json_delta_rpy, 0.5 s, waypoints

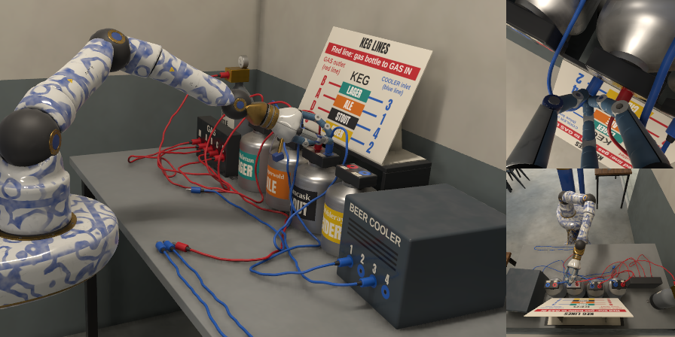R 795 113 1007, 90 -25 -35, 26 97 -2, 6, tips 0 -12 147, -2 6 145, -14 4 148. Base. Camera -122 -1206 1478, 45 83 -33, 89 -46 6

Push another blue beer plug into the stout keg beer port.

{"arm": {"position": {"x": 1.1, "y": -0.2, "z": -10.6}, "rotation": {"roll": 0.4, "pitch": 0.9, "yaw": -0.1}, "grip": 0.00, "thumb": {"thumb_x": 0.0, "thumb_y": 8.3, "thumb_z": -3.7}, "index": {"index_x": -0.9, "index_y": -7.6, "index_z": -2.4}, "middle": {"middle_x": 13.9, "middle_y": -3.5, "middle_z": -6.3}}, "base": {"forward": 0.0, "left": -0.2, "turn_left": 0.0}}
